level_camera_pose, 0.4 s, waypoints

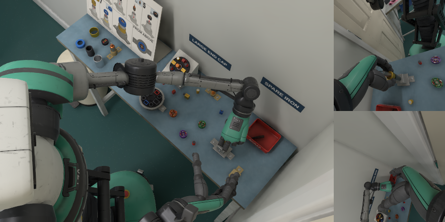R 95 788 203, 24 22 95, 84 44 -32, 96, tips 15 -12 123, 21 106 124, 4 106 125, -13 107 122, -28 104 102. L 169 1059 371, 1 100 -1, 39 0 92, 18, tips 16 -29 124, 24 -63 125, 7 -63 125, -10 -43 56, -22 -41 51. Base. Camera 1166, -3 91 41, 100 3 0
R524697301524522595584544468096t500500500i500500500m500500500r500500500l500500500 L542765343501600499539500592018t500500500i500500500m500500500r500500500l500500500 B500500500

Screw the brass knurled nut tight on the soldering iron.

L542765343500600500555500584004t498488497i499506498m500505498l501500501
